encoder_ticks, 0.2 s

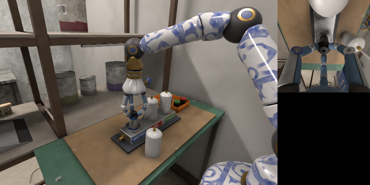R joints 33 39 61 92 -36 70 -115, 535 69 150, 0 1 -100, -87 49 1, 33, tips 0 -24 147, 21 12 147, -22 12 147. Torso joints 472. Base. Camera 151 445 460, 64 -67 -38, -72 -70 3
2426,2494,2747,3100,1642,2848,735,33,0,-24,147,21,12,147,-22,12,147,472,0,0,2048

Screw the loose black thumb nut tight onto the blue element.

2431,2497,2756,3102,1637,2851,700,24,0,-18,147,16,10,147,-18,9,147,472,0,0,2048
